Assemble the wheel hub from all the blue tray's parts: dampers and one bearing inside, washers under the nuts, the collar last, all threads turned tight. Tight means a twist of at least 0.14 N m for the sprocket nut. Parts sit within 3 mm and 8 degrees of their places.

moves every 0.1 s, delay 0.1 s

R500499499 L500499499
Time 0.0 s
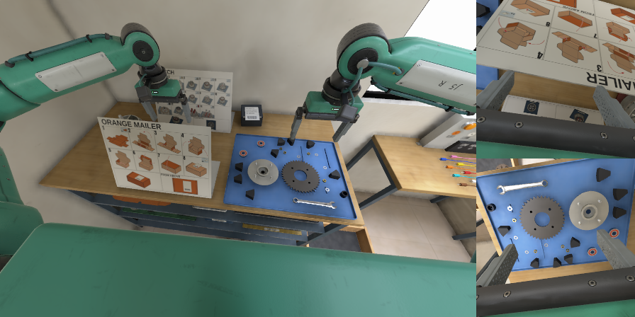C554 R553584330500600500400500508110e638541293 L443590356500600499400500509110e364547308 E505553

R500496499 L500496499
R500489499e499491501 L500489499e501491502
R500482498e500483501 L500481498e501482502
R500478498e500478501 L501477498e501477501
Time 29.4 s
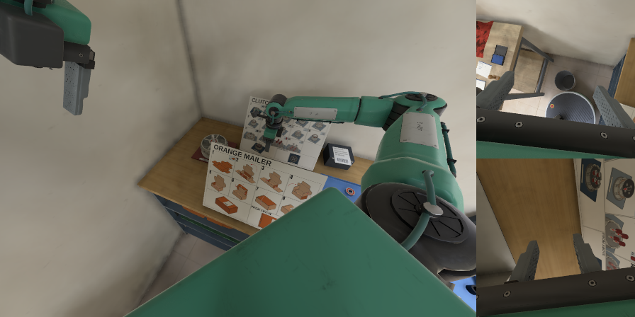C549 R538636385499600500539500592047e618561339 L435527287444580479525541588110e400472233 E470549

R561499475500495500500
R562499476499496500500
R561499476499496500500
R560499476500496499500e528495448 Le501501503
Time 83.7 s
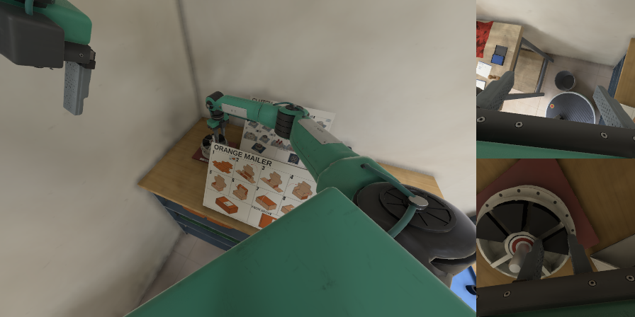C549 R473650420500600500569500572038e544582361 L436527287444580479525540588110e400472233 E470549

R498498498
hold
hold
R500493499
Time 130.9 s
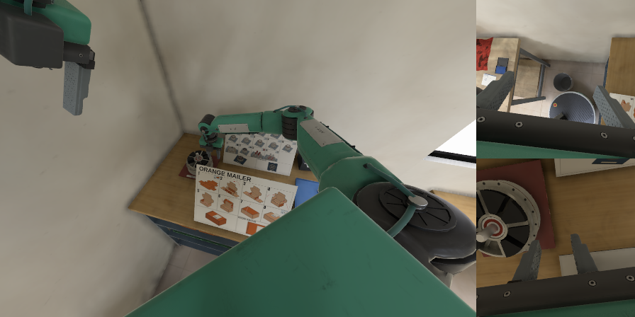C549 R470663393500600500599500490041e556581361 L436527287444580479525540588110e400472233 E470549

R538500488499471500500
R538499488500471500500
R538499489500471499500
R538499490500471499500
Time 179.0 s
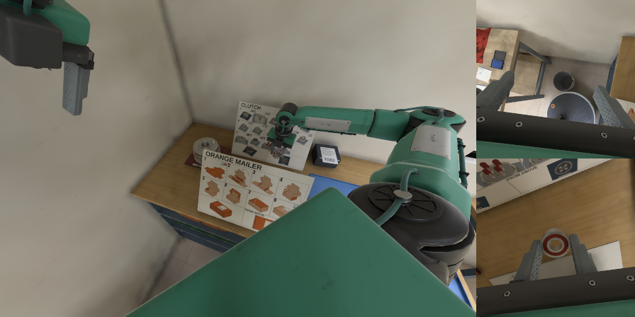C549 R538640380500600499588500452038e616571339 L435527287444580479525541588110e399472233 E470549

R437499520
R436499520
R437498520
R436499520501500500500
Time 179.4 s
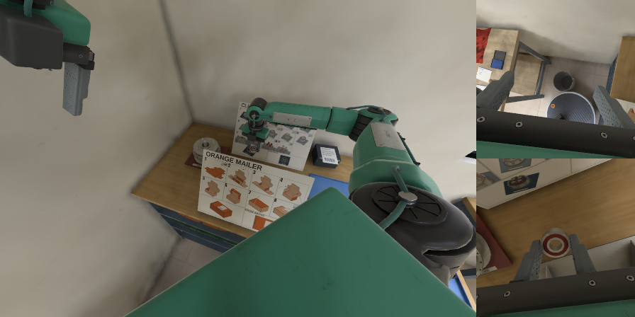C549 R514640388500600499588500452038e599577350 L435527287444580479525540588110e399472233 E470549

R436499520
R436499520e434503518
R436498520
R436498521
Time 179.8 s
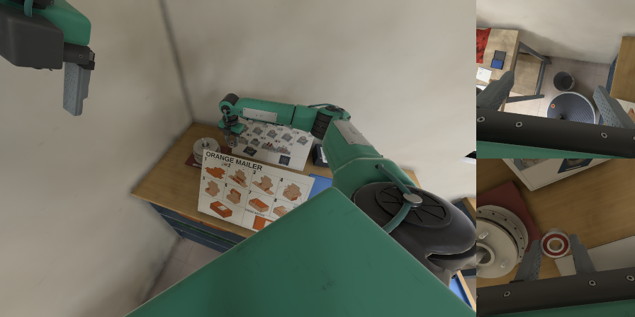C549 R487640397500600499588499452038e572581359 L435527287444580479525541588110e400472233 E470549

R439499520
R442499519
R455502514
R474508508
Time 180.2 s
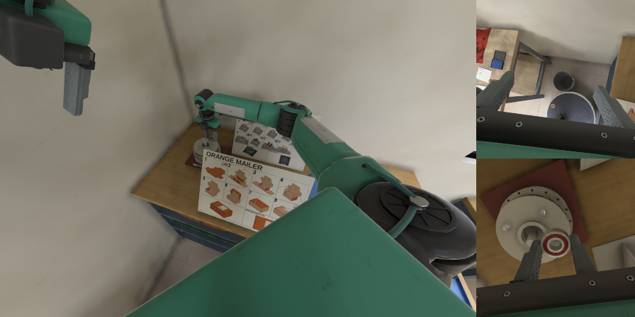C549 R461640406500600499588499452038e542580361 L436527287444580479525541588110e400472233 E470549

R491509504
R499505501
hold
hold
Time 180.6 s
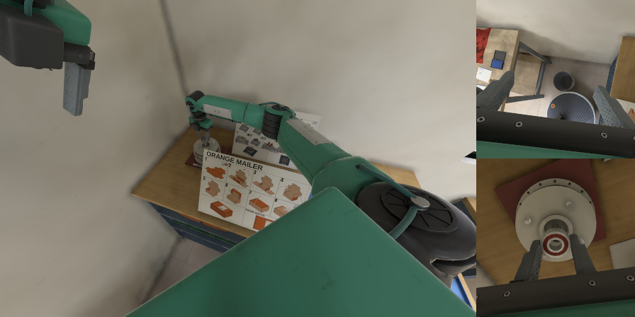C549 R453644409500600500588500452038e533581360 L436527287444580479525540588110e400472233 E470549

hold
R500504499
R501511498
R501516498501500500500
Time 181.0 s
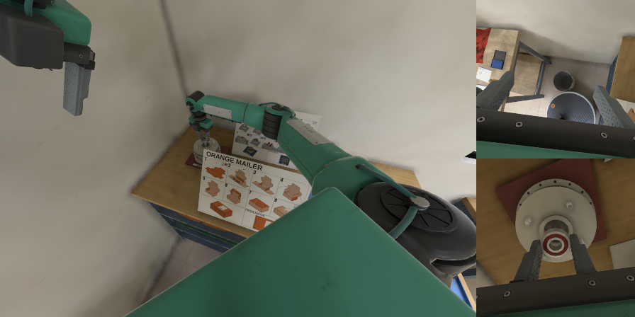C549 R453645409500600500588500452038e533582359 L436527287444580479525540588110e400472233 E470549

R501518499
R501516498
R500510498
R500504499
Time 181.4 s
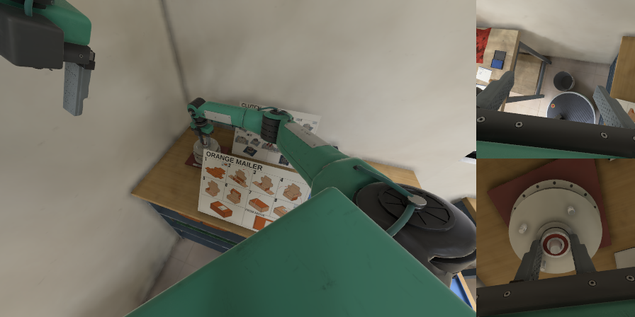C549 R454652409500600500588500452038e532585358 L436527287444580479525540588110e400472233 E470549

hold
hold
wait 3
R501498498
hold
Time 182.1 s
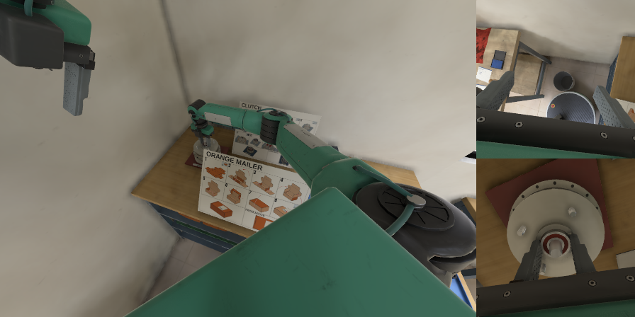C549 R453653409500600500588500452038e532585358 L436527287444580479525540588110e400472233 E470549

hold
hold
R501499499500500500510
R501499499500500500509
hold
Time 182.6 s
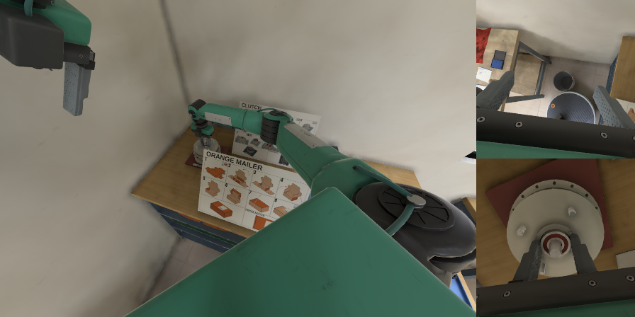C549 R454653409500600500588500452048e532585358 L436527287444580479525540588110e400472233 E470549

hold
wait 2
R500494498
R500487498
R508479496
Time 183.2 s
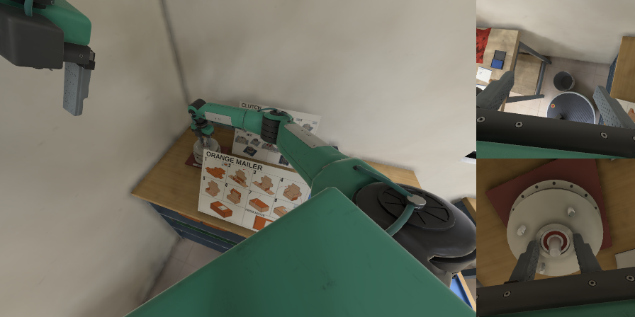C549 R454651409500600500588500452047e533584359 L436527287444580479525540588110e400472233 E470549

R522473493
R539474489500498500500
R553484484499497500500
R563492481499496500500
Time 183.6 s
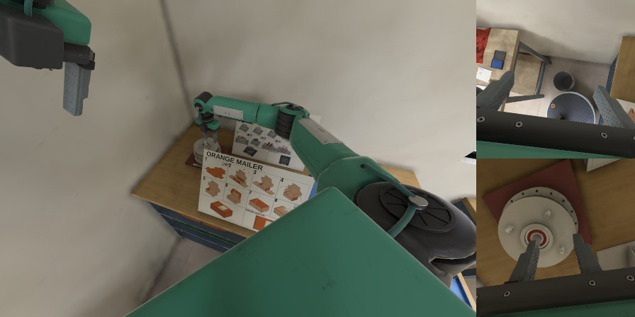C549 R468642405500600501589500454047e552581361 L436527287444580479525540588110e400472233 E470549

R565495481499494500500
R564495481499493500500
R564495480499493500500
R563495480500493500500
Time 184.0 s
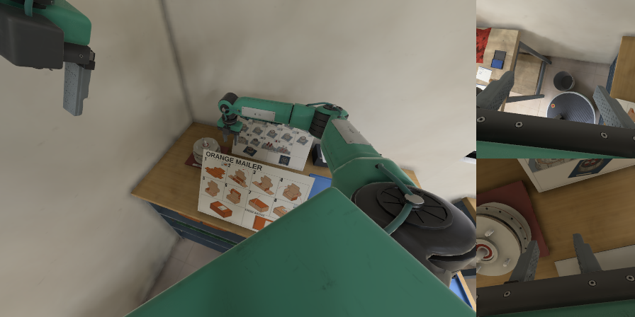C549 R496640397499600500593501462047e581580357 L435527287444580479525541588110e400472233 E470549

R564495480500493499500
R564494481499493499500
R563494481499493500500
R564494481499492500500
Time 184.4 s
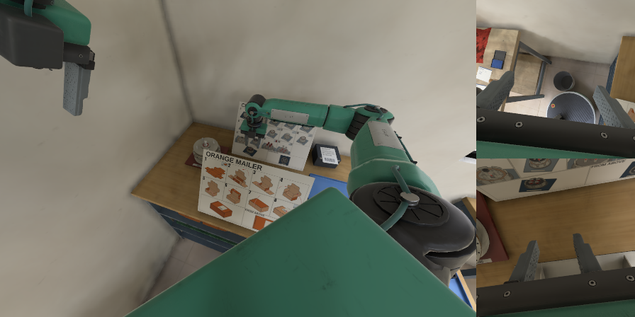C549 R519638391500600500596500471047e600576350 L435527287444580479525541588110e400472233 E470549

R564494481500492500500
R563494481500493499500
R563494481500493499500
R563494481499493500500
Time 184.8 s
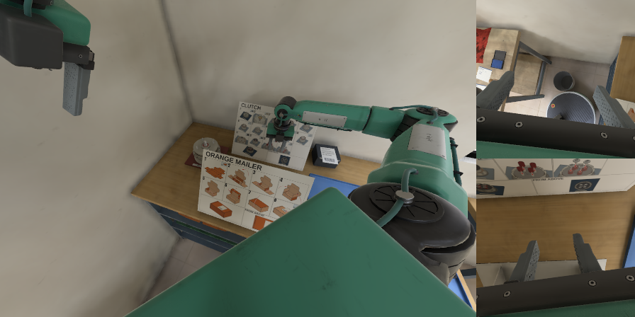C549 R550636382500600501599500483047e626565330 L435527287444580479525541588110e399472233 E470549

R563494481499493500500
R563494481500493500500
R563494480500493500500
R563495478500493500500e521475455
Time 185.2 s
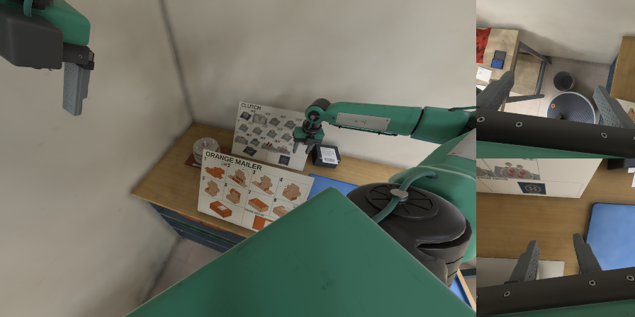C549 R574635376499600501600501492047e637556315 L435527287444580479525541588110e399472233 E470549

R562496477500493499500e518477454
R560496475500493499500e514477455
R560497471499493500500e511477455
R558498468500493500500e507478457
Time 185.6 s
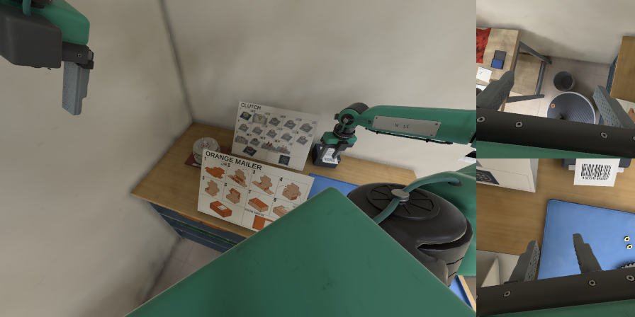C549 R604633365500600500600500504047e646542289 L435527287444580479525541588110e399472233 E470549

R556500466500493500500e505480457
R554502462500493500500e503483456
R552503459500493499500e501485457
R548504456500493499500
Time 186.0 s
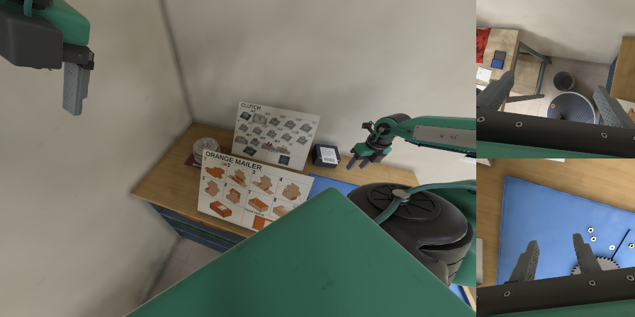C549 R627635350500600500599500515047e648534270 L435527287444580479525541588110e399472234 E470549

R545505453500493500500
R542507449500492500500e496492458
R539508447500492500500e495496459
R538511446500493500500e493496461
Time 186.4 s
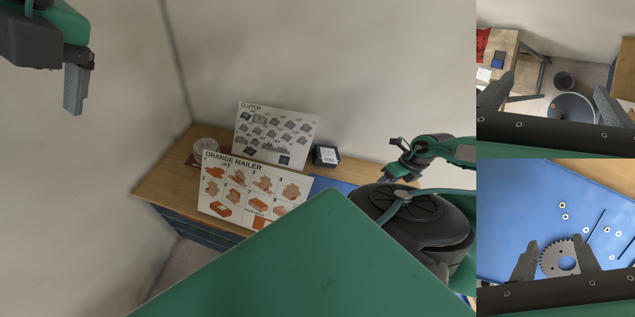C549 R644638332500600501597500525047e647531256 L435527287444580479525541588110e399473234 E470549

R537513446500493500500e493500464
R534520449499494500500e495503473
R530531455499494499500e498499492
R523542465500495499500e503499514
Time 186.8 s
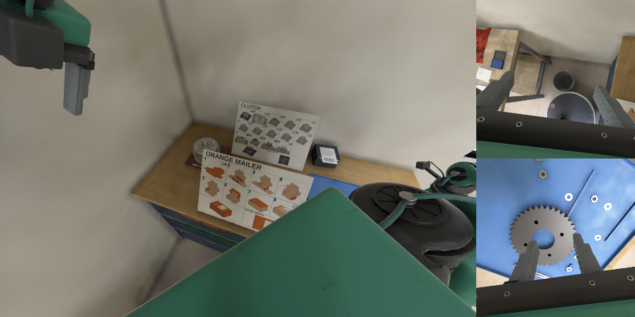C549 R661648309500600500594500535047e644530241 L435527288444580479525540588110e399473235 E470549

R516548477e508511522
R508543487500499500500e509520518
R502530494e507519512
R500516497e504511508
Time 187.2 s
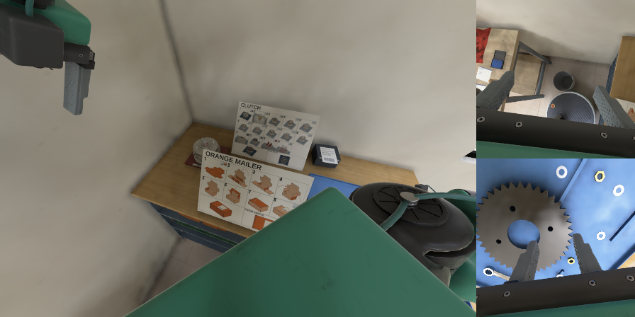C549 R665666302499600500593500537047e646536247 L435527288444580479525541588110e398472234 E470549

Re502506505
hold
hold
hold
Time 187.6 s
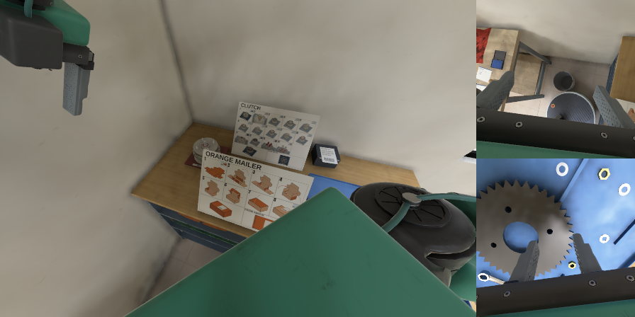C549 R665667302500600500593500537047e647537249 L435527288444580479525540588110e399473234 E470549

hold
hold
R499500499
hold
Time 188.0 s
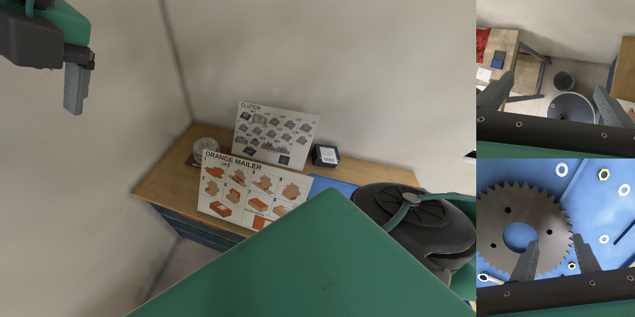C549 R665667302500600500593500537047e647537249 L435527288444580479525541588110e399473234 E470549

R499499499
hold
hold
R499504499500500500519
R499509500
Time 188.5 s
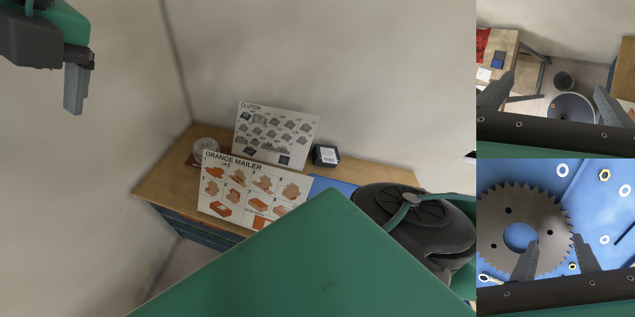C549 R665667302500600500593500537050e647537249 L435527288444580479525540588110e399473234 E470549

R498513500
R499515499501500500500
R499513499
R499509499
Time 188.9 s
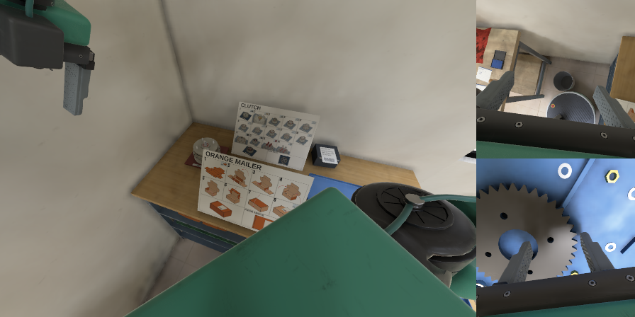C549 R665674302499600501593500537066e648542252 L435527288444580479525541588110e399473234 E470549

hold
hold
R500499499
hold
R500499499500500500478
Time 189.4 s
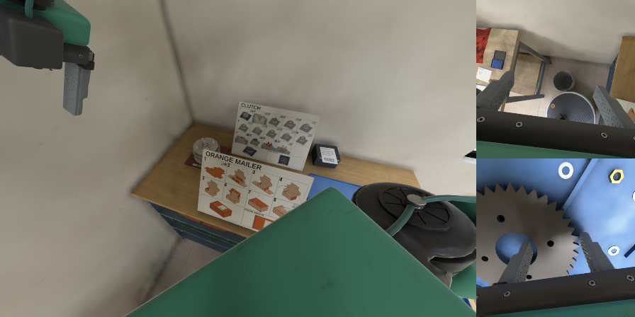C549 R665675302500600501593500537066e649542253 L435527288444580479525540588110e399473234 E470549

hold
hold
hold
R499498499
R499494499e499499494
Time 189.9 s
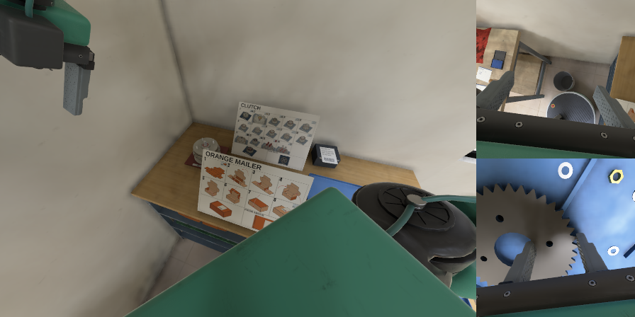C549 R665675302500600501593500537056e649542253 L435527288444580479525541588110e399473234 E470549

R499486499
R498471499
R497456500
R493443507e490471482
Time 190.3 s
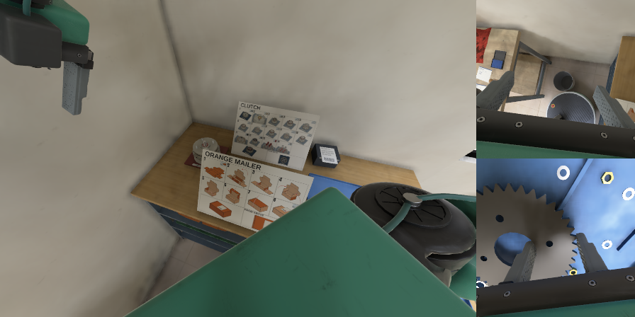C549 R664668302500600501593499537056e647538250 L434527287444580479525541588110e398472234 E470549

R487439515e489471485
R478448528
R471461540
R466476549e503495529
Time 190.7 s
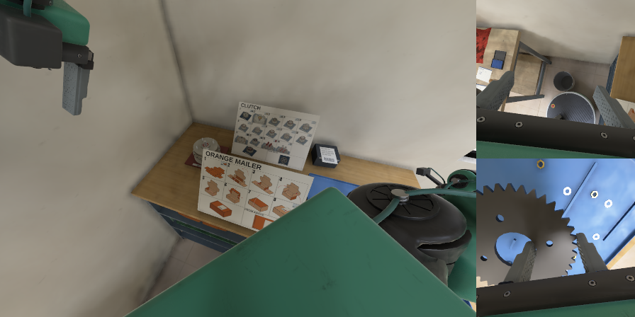C549 R658646312500600501593499537056e643525246 L435527288444580479525540588110e398473235 E470549

R463488552e506504536
R461494552e506509541
R460496550e506514541
R458496547
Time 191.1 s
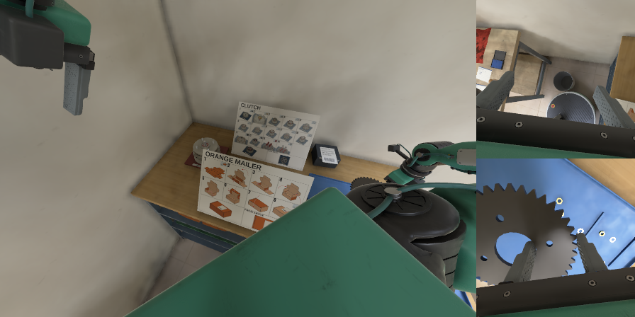C549 R640642336501600501593499537056e645525264 L435527287444580479525541588110e398472233 E470549

R455496546
R451497543
R449497540e500524540
R446497537e499527538
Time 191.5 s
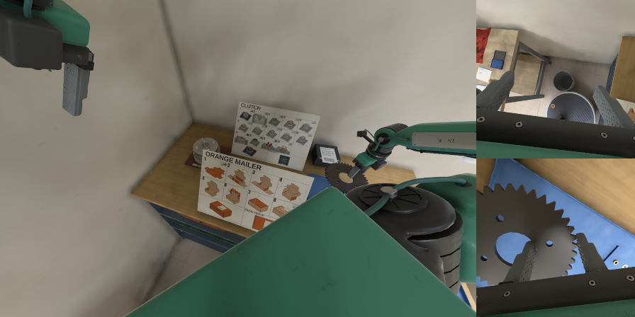C549 R623642353501600501593499537056e646530278 L435527287444580479525540588110e398472233 E470549

R444496534500499502500e496528540
R443496530e493528541
R442496528e490531542
R439497526
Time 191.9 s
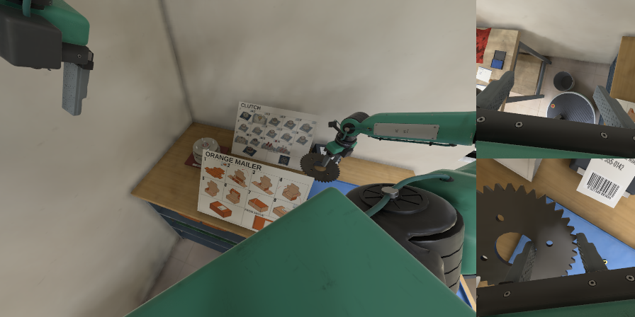C549 R596642369501600501593499538056e643545300 L435527287444580479525541588110e399472233 E470549

R438497524
R439497521
R438496520
R437496519500499501500
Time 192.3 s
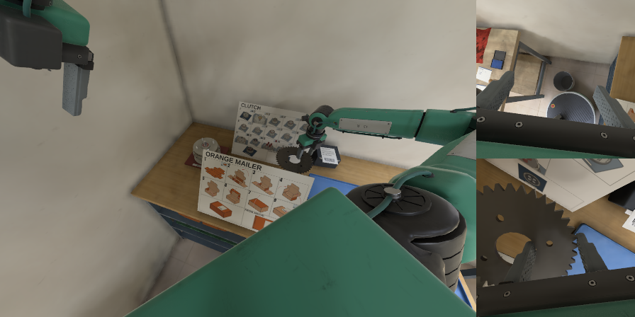C549 R570642380501600501593499537056e635558318 L435527287444580479525541588110e399472233 E470549

R437496518
R437496518
R437496518
R437496518e455523538
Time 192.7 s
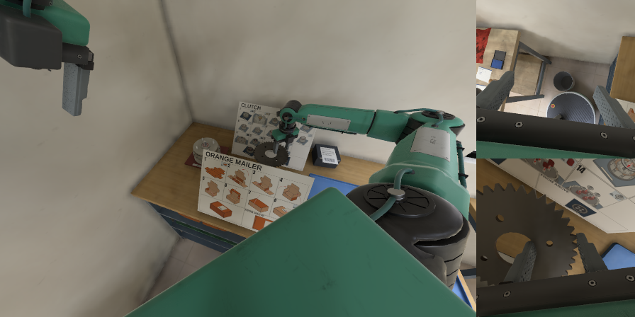C549 R547642387501600501593498538056e624569331 L435527287444580479525541588110e399472233 E470549

R438496519e451520536
R438496518e449516533
R437496518
R438496518
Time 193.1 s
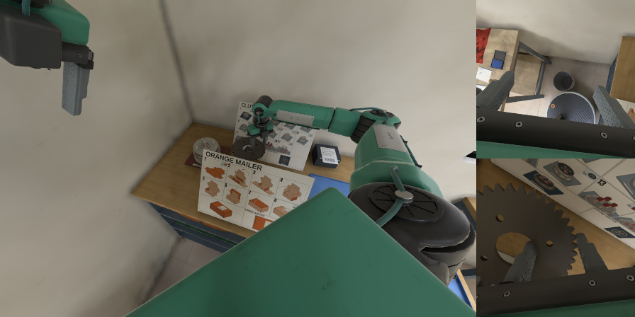C549 R517641397501600501593498538056e598579350 L435527287444580479525541588110e399472233 E470549

R438496518
R438496518
R437496519
R438496519500499502500
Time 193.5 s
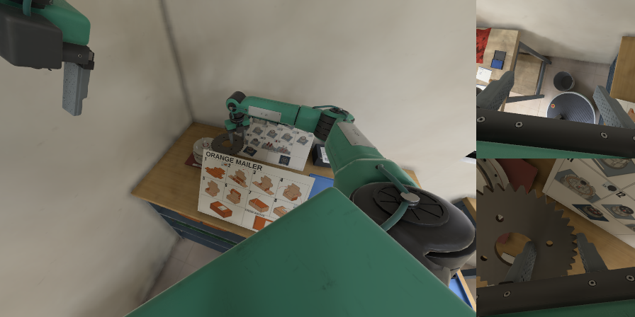C549 R494642404501600500593499538056e579582357 L435527287444580479525541588110e400472232 E470549

R440497518
R446502516
R455509513
R474513507
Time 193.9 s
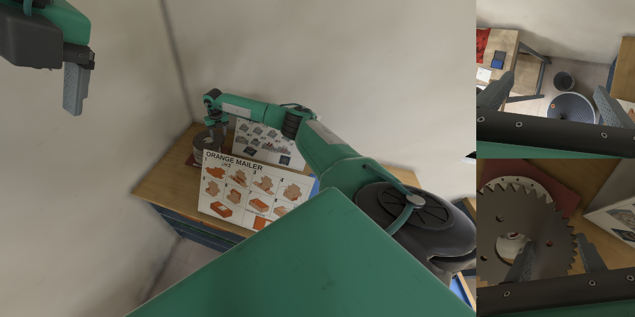C549 R470643412501600500592499538056e551583360 L436527287444580479525541588110e400472232 E470549

R491513501
R501508499
hold
hold
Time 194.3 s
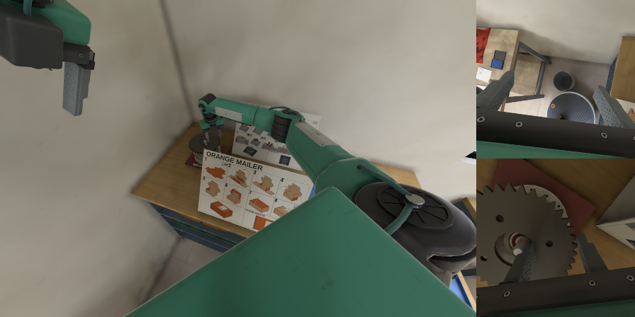C549 R465649413501600500592499539056e542585359 L436527286444580479525541588110e400472232 E470549

hold
hold
R500496498
R501495498499500502500
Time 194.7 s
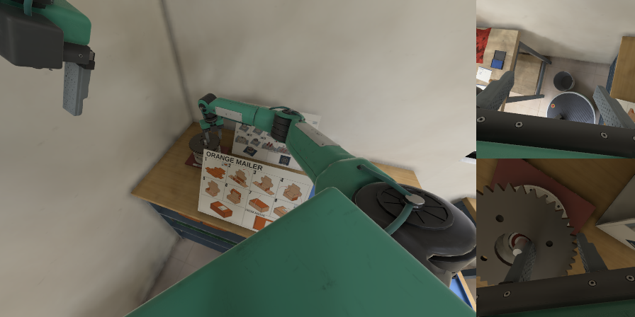C549 R466649414501600500592499539056e542585359 L436527287444580479525541588110e400472232 E470549

R501495497
hold
hold
hold
R500499499
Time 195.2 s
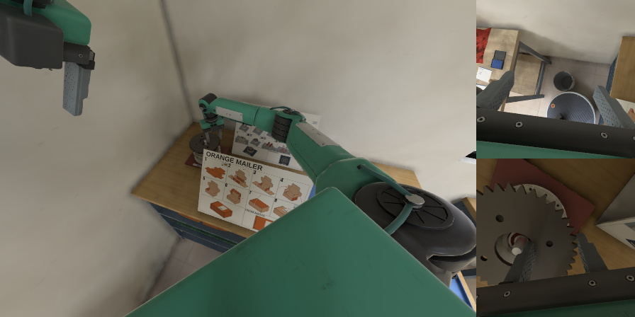C549 R466649413500600500592500539056e542585359 L436527287444580479525541588110e400472232 E470549

R500501499
R501503499
R500503498
R500504498
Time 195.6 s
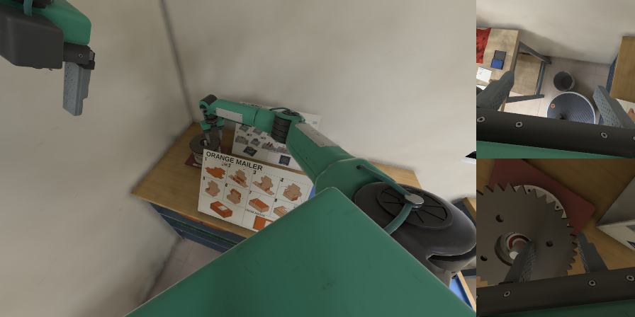C549 R466651414500600500592500539056e542586359 L436527287444580479525541588110e400472232 E470549

R499503498
R500500498
hold
hold
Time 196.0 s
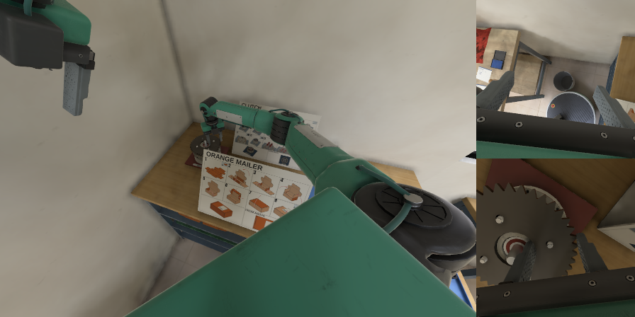C549 R466653414500600500592500539056e542587359 L436527287444580479525541588110e400472232 E470549

R500498498500499500510
R500498498500499500507
hold
R500500498
hold
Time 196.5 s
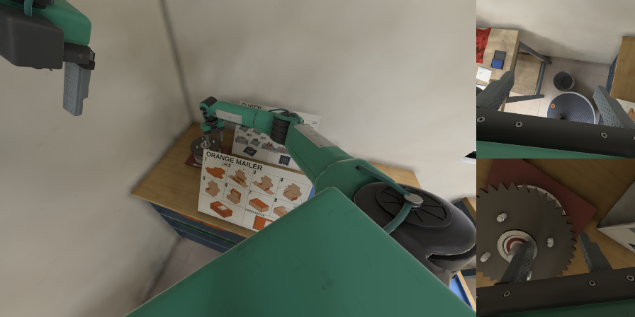C549 R466653414500600500592500539063e541587359 L436527287444580479525540588110e400472233 E470549

hold
R500497498
R500491498
R503483497
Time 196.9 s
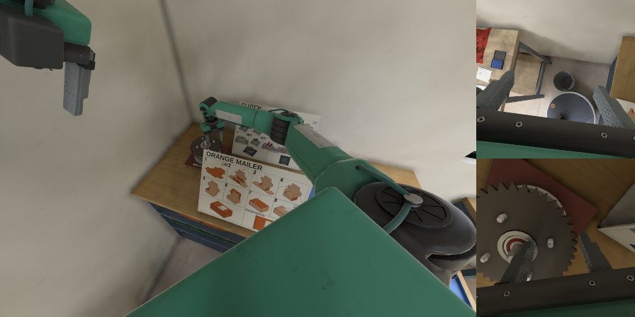C549 R466653414500600500592500539063e541587359 L436527287444580479525541588110e400472233 E470549

R514476492
R528474486
R543483479500498500500
R554494473500496500500
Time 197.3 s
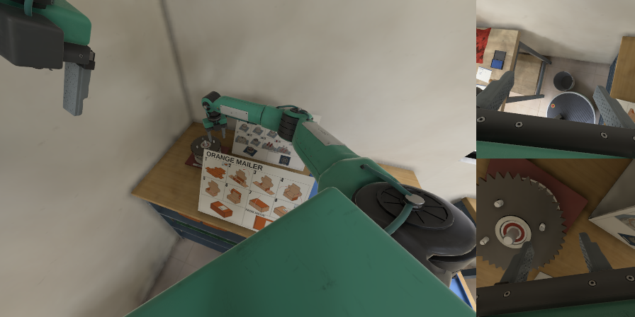C549 R472645411500600500592500540063e551584360 L436527287444580479525540588110e401472233 E470549

R560499471499494500500
R561499470499493500500
R560499470499492500500
R559500470499492500500
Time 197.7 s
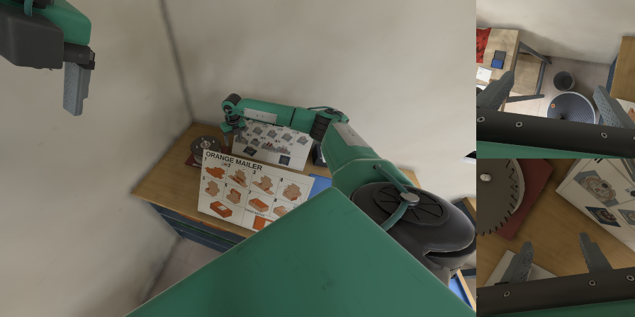C549 R495643400500600501588500547063e579583357 L436527287444580479525541588110e400472233 E470549

R560500470499492500500
R560499470500492500500
R561499470500492499500
R560499470499492499500
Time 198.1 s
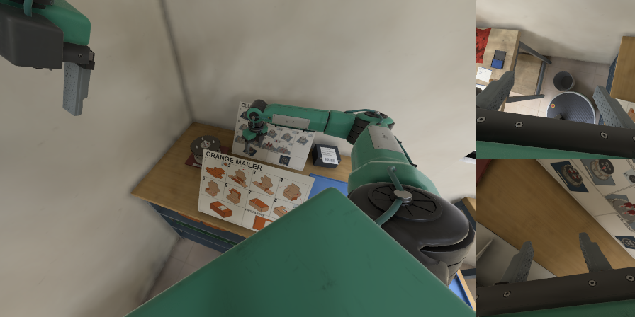C549 R521643388499600501582500557063e604579346 L435527287444580479525541588110e400472233 E470549

R559499471499492500500
R559499471499493500500
R560499470499493500500
R559499470500492500500
